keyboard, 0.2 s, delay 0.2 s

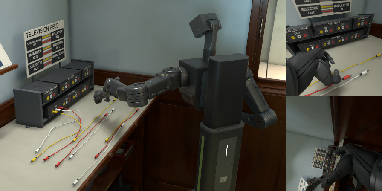R 371 829 2126, -78 -50 -37, -51 18 84, 81, tips 13 -11 103, 18 89 104, 4 90 105, -10 90 102, -23 87 86. L -199 789 1954, 16 84 52, 96 0 -30, 11, tips 15 -23 91, 14 -56 91, 6 -37 62, -8 -34 55, -18 -33 50. Base. Camera 892, 1 36 93, 100 -3 0

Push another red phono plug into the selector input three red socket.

L> f16 x1
